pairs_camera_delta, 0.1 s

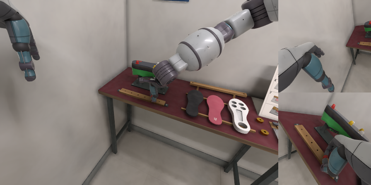R 79 34 788, -4 82 57, -1 -57 82, 3, tips 24 41 133, 27 73 135, 9 55 80. L -299 -81 373, -4 82 58, 51 51 -69, 119, tips 21 13 152, 30 -130 154, 6 -130 154. Base. Camera 497, 4 -82 -58

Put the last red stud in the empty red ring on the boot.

R: position x=+1 y=-23 z=-15 rotation rx=+0.2 ry=-2.9 rz=-2.0 grip=-3 thumb thumb_x=+1 thumb_y=+4 thumb_z=-2 index index_x=+0 index_y=-4 index_z=-2 middle middle_x=+0 middle_y=+0 middle_z=+0 | L: position x=+0 y=+0 z=+0 | base forward=+0 left=+0 turn_left=+0.0
